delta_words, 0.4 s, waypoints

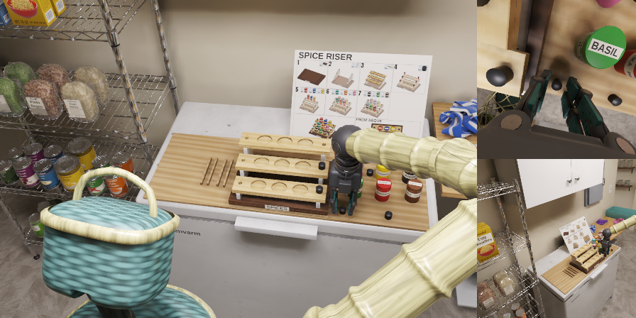R 209 1032 890, 0 100 -1, 97 0 -22, 31. Camera 1077, -6 68 73, 100 8 0

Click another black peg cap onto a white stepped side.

R right 1 down 15 tipaway 0
